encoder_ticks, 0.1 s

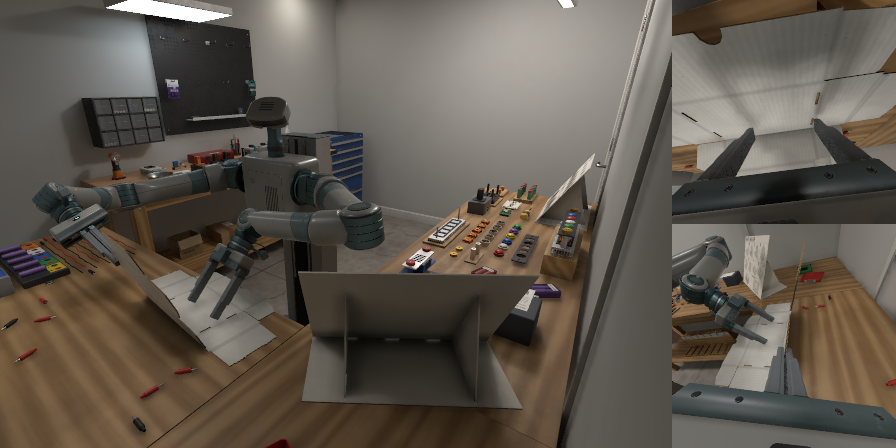R joints 84 25 -67 73 -56 74 -33, 682 21 154, -17 81 -56, 95 -3 -32, 2. L joints 97 55 -103 142 -138 78 -92, 578 226 32, 70 -7 -71, 10 99 0, 109. Torso joints 582. Base. Camera 1009 987 569, -75 -55 -36, -59 81 -1
2998,2336,1289,2883,1410,2896,1675,2,3156,2676,875,3661,478,2936,1007,109,582,0,0,2048

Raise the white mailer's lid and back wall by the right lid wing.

2998,2356,1296,2864,1423,2936,1645,0,3187,2575,905,3580,665,2956,1003,109,582,0,0,2048
